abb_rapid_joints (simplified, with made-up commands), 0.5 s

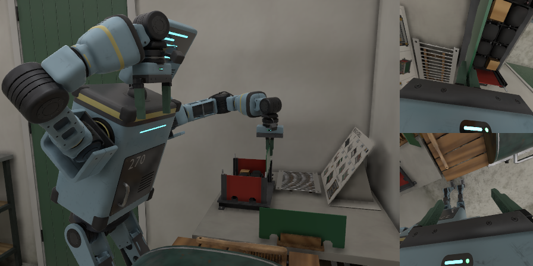R joints 158 54 -88 110 -48 115 -114, 325 -266 442, 0 0 -100, 0 -100 0, 110. L joints 132 65 -107 99 97 -92 -49, 479 407 192, -1 4 -100, -99 -14 0, 3. Torso joints 453. Base. Camera 772 -968 532, -41 90 -18, 91 41 -2
T_ROB_R: MoveAbsJ [157.9,54.3,-88.4,110.3,-47.5,115.1,-113.6], v10, fine, tool0;
T_ROB_R: g_MoveTo 110.0;
T_ROB_L: MoveAbsJ [131.9,65.0,-107.0,99.3,97.3,-92.2,-48.9], v10, fine, tool0;
T_ROB_L: g_MoveTo 2.9;
Set_torso [453.1];
Set_base [0.0,0.0,0.0];

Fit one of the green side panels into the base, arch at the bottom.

T_ROB_R: MoveAbsJ [157.7,54.4,-88.5,110.5,-47.6,114.9,-113.6], v10, fine, tool0;
T_ROB_L: MoveAbsJ [127.8,66.5,-110.1,99.9,96.1,-84.3,-50.0], v100, fine, tool0;
T_ROB_L: g_MoveTo 0.0;
Set_torso [454.1];
Set_base [0.0,-0.1,0.0];
